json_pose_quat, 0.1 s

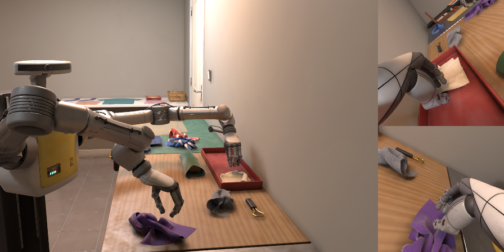R 612 -98 73, 8 8 -99, 99 8 8, 22, tips 15 31 135, 25 70 135, 7 70 135, -11 70 131. L 706 476 60, 10 -17 -98, -45 87 -20, 22, tips 15 -32 134, 25 -69 135, 7 -70 135, -11 -70 132. Base. Camera 990 -1066 571, -30 93 -21, 95 31 1
{"right": {"position": [0.612, -0.098, 0.073], "rotation": [0.001, 0.677, 0.734, 0.055], "gripper": 0.022, "thumb": [0.015, 0.031, 0.135], "index": [0.025, 0.070, 0.135], "middle": [0.007, 0.070, 0.135], "ring": [-0.011, 0.070, 0.131]}, "left": {"position": [0.706, 0.476, 0.060], "rotation": [0.027, -0.238, 0.966, -0.096], "gripper": 0.022, "thumb": [0.015, -0.032, 0.134], "index": [0.025, -0.069, 0.135], "middle": [0.007, -0.070, 0.135], "ring": [-0.011, -0.070, 0.132]}, "base": [0.000, 0.000, 0.000]}

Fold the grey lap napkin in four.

{"right": {"position": [0.613, -0.098, 0.074], "rotation": [0.001, 0.677, 0.734, 0.056]}, "left": {"position": [0.699, 0.473, 0.081], "rotation": [0.023, -0.257, 0.963, -0.083], "gripper": 0.021, "thumb": [0.015, -0.031, 0.134], "index": [0.025, -0.070, 0.135]}}
